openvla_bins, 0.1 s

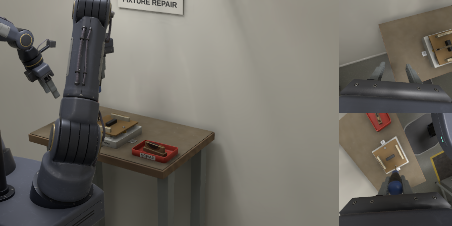R -238 -123 1847, 0 93 37, -82 21 -53, 29. L -409 -74 1962, 34 75 57, 60 29 -74, 58. Base. Camera 769, 0 -93 -37

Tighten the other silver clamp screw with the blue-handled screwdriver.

128 128 128 128 168 144 0 128 128 128 128 128 128 135 128 128 128
